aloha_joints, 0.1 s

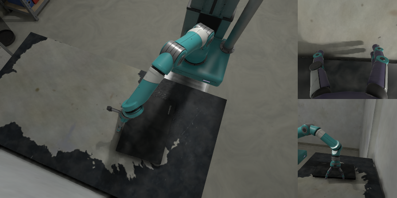R joints 18 56 60 -39 65 144, 563 -235 32, 6 -33 -94, -98 -19 0, 106, tips 0 -64 122, 10 63 123, -10 62 123. Torso joints 425. Camera 768 -6 979, -35 -13 -93, -37 93 0
[0.316, 0.983, 1.052, -0.679, 1.133, 2.520, 1.00, 0.000, -0.064, 0.122, 0.010, 0.063, 0.123, -0.010, 0.062, 0.123, 0.425]

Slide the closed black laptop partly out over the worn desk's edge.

[0.303, 0.988, 1.087, -0.678, 1.091, 2.564, 1.00, 0.000, -0.063, 0.122, 0.010, 0.062, 0.123, -0.010, 0.063, 0.123, 0.425]
